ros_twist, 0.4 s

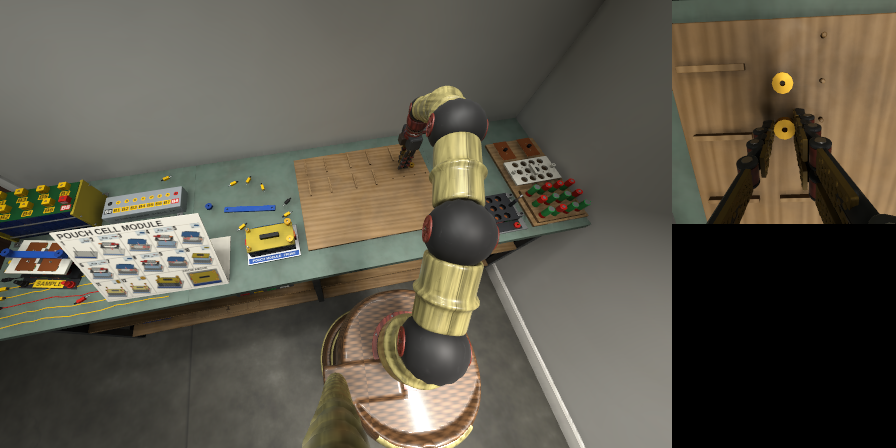R 762 -177 52, 1 1 -100, -99 -11 -1, 22. Camera 45 183 943, 44 -4 -90, -9 -100 0

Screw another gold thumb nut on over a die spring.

twist: {linear: {x: -0.066, y: 0.149, z: 0.112}, angular: {x: 0.01, y: 0.00, z: 0.44}}
gripper: {position: 0.016}
